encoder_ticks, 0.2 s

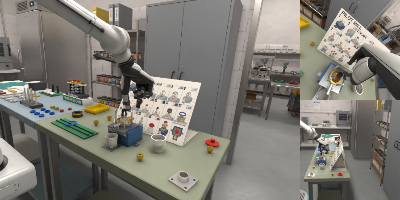R joints 28 -1 119 22 38 -61, 559 -169 160, 0 0 -100, 100 1 0, 20, tips 28 39 176, 22 99 178, 9 62 106, -14 57 94, -30 55 85. Torso joints 514. Base. Camera 2 -631 371, 80 54 -25, 57 -82 5
2364,2034,3404,2303,2482,1355,20,28,39,176,22,99,178,9,62,106,-14,57,94,-30,55,85,514,0,0,2048

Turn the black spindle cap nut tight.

2352,2019,3436,2315,2454,1361,26,20,33,177,22,99,178,9,62,105,-14,58,93,-30,55,84,514,0,0,2048
